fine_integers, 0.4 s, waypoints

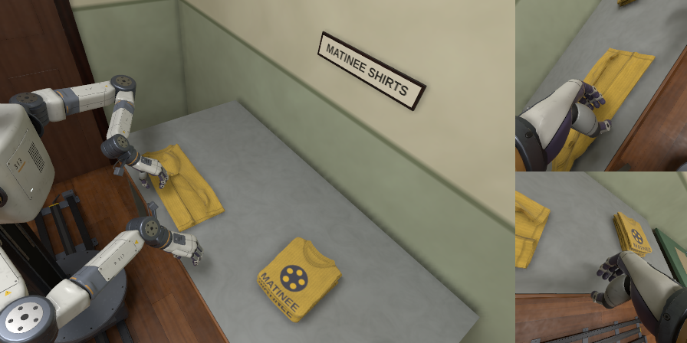R 575 -201 72, 0 1 -100, 100 6 0, 34, tips 15 22 124, 21 71 126, 4 71 126, -13 72 122, -28 74 109. L 444 115 76, -1 -1 -100, -100 -3 1, 34, tips 15 -22 124, 21 -71 125, 4 -71 125, -13 -72 122, -27 -74 109. Base. Camera 661 -752 1026, 15 69 -71, 99 -13 8
57537,-20077,7228,-21496,-22811,-81,3364,1454,2246,12450,2099,7103,12567,375,7115,12562,-1250,7166,12161,-2760,7369,10930,44399,11455,7648,22508,-21765,8,3384,1493,-2232,12434,2078,-7123,12541,402,-7110,12544,-1277,-7177,12186,-2746,-7378,10921,0,0,0

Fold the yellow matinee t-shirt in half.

56976,-14858,8039,-24380,-19542,-628,3602,1514,2035,12451,2102,7309,12569,372,7363,12566,-1251,7312,12162,-2765,7613,10931,52148,8656,8157,17643,-25372,189,3558,1490,-2111,12433,2080,-7307,12543,399,-7300,12547,-1279,-7375,12189,-2750,-7571,10922,-2,11,2
